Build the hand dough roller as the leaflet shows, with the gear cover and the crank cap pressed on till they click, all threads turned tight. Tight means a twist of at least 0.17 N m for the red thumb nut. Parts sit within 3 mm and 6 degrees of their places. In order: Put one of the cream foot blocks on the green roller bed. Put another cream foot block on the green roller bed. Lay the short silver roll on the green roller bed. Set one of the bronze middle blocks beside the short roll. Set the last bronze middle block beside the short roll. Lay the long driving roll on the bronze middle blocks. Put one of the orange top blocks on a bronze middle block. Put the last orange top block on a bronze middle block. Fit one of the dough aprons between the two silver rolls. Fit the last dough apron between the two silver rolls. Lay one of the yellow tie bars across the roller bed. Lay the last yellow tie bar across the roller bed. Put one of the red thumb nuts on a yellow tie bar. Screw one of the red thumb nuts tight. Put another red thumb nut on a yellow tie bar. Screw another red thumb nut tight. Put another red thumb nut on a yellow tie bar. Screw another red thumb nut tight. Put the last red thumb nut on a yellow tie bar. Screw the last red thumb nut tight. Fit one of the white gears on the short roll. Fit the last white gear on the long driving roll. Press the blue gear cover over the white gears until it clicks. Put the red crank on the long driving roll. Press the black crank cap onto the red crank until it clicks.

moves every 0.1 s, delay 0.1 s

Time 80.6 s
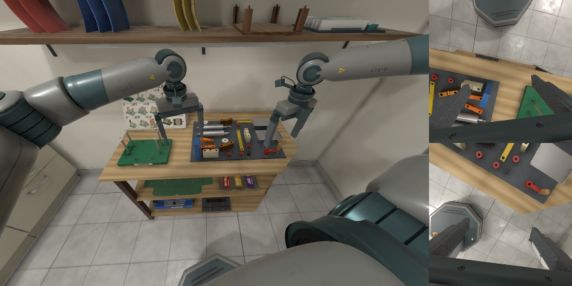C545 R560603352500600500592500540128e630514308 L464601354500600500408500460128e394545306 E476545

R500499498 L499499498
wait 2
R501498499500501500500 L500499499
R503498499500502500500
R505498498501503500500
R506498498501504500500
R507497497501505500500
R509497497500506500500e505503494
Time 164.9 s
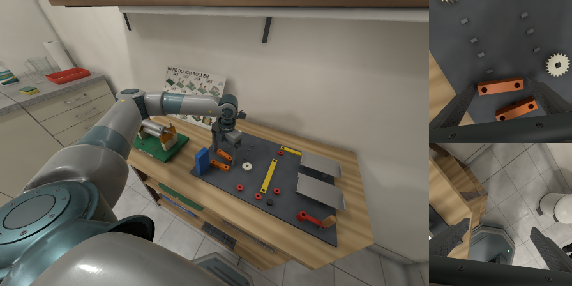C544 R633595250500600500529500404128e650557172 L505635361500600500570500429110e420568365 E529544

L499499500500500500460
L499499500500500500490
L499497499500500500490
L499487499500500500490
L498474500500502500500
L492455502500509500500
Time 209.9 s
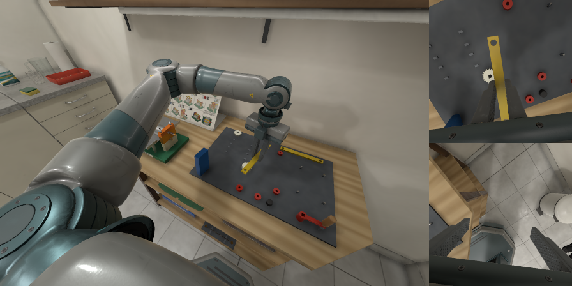C544 R633596250500600500529500404128e650558173 L533611342501600501571499430019e454546367 E529544

L427473522500524501500
L426475523500526501500e425493491
L425478523500527501500e425494486
L424480524500527501500
L424483524500527501500
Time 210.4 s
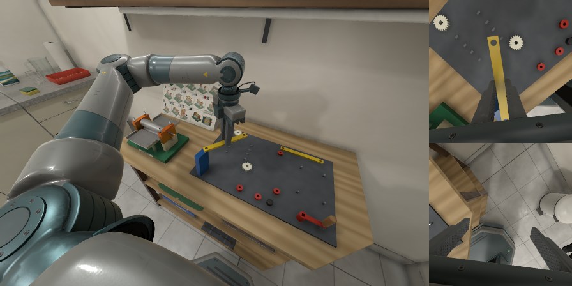C544 R633596250500600500529500404128e650558172 L502600352501600500540500408019e421542365 E529544

L423486525500528501500
L423489525500528501500
L423492525500527501500
L423494525500526501500
L423496526500526501500e444509462
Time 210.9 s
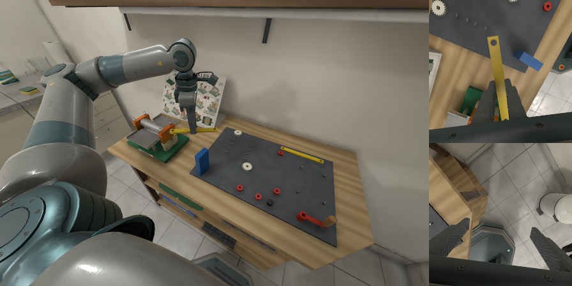C544 R633595250500600500529500404128e651558173 L469595363501600500500500400019e389545353 E529544

L423497526500525501500e447509460
L423498526500523501500e453507460
L423499526500521501500
L424499525500519501500
L428501524501516501500
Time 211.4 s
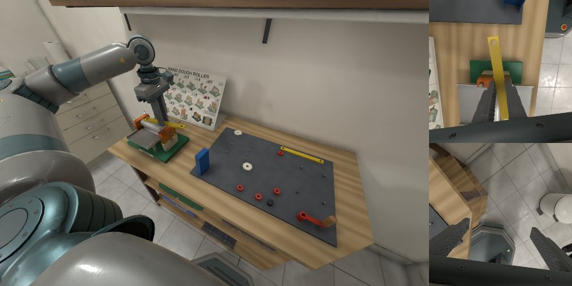C544 R633596250500600500529500404128e651558173 L436594375501600499465499406019e367549336 E529544

L441504519501512501500
L457505514501508501500
L475504508
hold
hold
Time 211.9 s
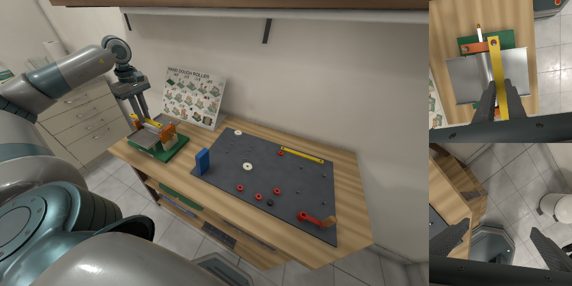C544 R633595251500600500529500404128e651558173 L416596382500600499451500413019e357552325 E529544

hold
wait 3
L501499499
hold
hold
hold
